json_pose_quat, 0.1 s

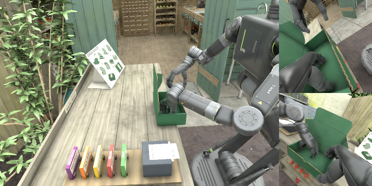R 393 -66 986, 9 33 -94, 96 23 17, 69, tips 15 5 124, 22 88 125, 4 89 125, -13 90 122, -28 92 108. L 452 67 879, 2 4 -100, -16 99 3, 71, tips 15 -4 124, 21 -89 125, 4 -90 125, -12 -90 122, -28 -92 108. Base. Camera 590 888 1519, 3 -86 -51, -100 0 -5
{"right": {"position": [0.393, -0.066, 0.986], "rotation": [0.063, -0.600, -0.781, -0.160], "gripper": 0.069, "thumb": [0.015, 0.005, 0.124], "index": [0.022, 0.088, 0.125], "middle": [0.004, 0.089, 0.125], "ring": [-0.013, 0.090, 0.122], "little": [-0.028, 0.092, 0.108]}, "left": {"position": [0.452, 0.067, 0.879], "rotation": [0.010, -0.078, 0.997, 0.017], "gripper": 0.071, "thumb": [0.015, -0.004, 0.124], "index": [0.021, -0.089, 0.125], "middle": [0.004, -0.090, 0.125], "ring": [-0.012, -0.090, 0.122], "little": [-0.028, -0.092, 0.108]}, "base": [0.000, 0.000, 0.000]}

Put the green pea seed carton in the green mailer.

{"right": {"position": [0.386, -0.040, 0.957], "rotation": [0.124, -0.621, -0.761, -0.145], "index": [0.021, 0.089, 0.125], "little": [-0.028, 0.092, 0.109]}, "left": {"position": [0.448, 0.072, 0.861], "rotation": [-0.001, -0.076, 0.996, 0.045], "gripper": 0.075, "thumb": [0.015, -0.005, 0.124], "index": [0.022, -0.087, 0.126], "middle": [0.001, -0.101, 0.127]}}
